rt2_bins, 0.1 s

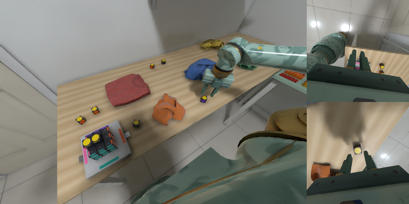R 374 -455 67, 1 -1 -100, -77 -64 0, 36. L 373 311 183, -1 0 -100, 100 -8 -1, 12. Base. Head -30 52. Camera 202 -37 451, 53 -31 -79, -50 -87 0

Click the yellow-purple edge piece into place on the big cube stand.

0 128 127 124 128 128 128 172 128 128 128 128 128 128 227 128 128 128 128 128
